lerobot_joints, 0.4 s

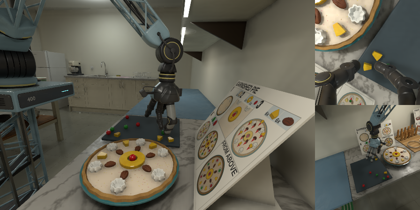R joints 28 41 29 102 -27 45 -101, 723 -81 81, -2 0 -100, -42 91 1, 29, tips 0 -27 176, 30 123 158, 0 25 179, -30 122 160. Torso joints 522. Camera 714 -603 305, -4 97 -25, 100 5 3
{"j1.pos": 28.1, "j2.pos": 41.2, "j3.pos": 28.7, "j4.pos": 101.7, "j5.pos": -26.6, "j6.pos": 45.0, "j7.pos": -101.0, "grip.pos": 19, "thumb_x.pos": 0.0, "thumb_y.pos": -27.0, "thumb_z.pos": 176.2, "index_x.pos": 30.3, "index_y.pos": 123.4, "index_z.pos": 158.2, "middle_x.pos": 0.0, "middle_y.pos": 25.1, "middle_z.pos": 178.6, "ring_x.pos": -30.3, "ring_y.pos": 121.8, "ring_z.pos": 159.7, "t1.pos": 522.0}

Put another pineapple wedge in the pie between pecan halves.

{"j1.pos": 25.5, "j2.pos": 44.6, "j3.pos": 28.0, "j4.pos": 98.2, "j5.pos": -27.5, "j6.pos": 44.6, "j7.pos": -99.8, "grip.pos": 19, "thumb_x.pos": 0.0, "thumb_y.pos": -27.8, "thumb_z.pos": 176.1, "index_x.pos": 30.3, "index_y.pos": 125.4, "index_z.pos": 156.2, "middle_x.pos": 0.0, "middle_y.pos": 25.6, "middle_z.pos": 178.5, "ring_x.pos": -30.3, "ring_y.pos": 125.7, "ring_z.pos": 155.9, "t1.pos": 522.0}
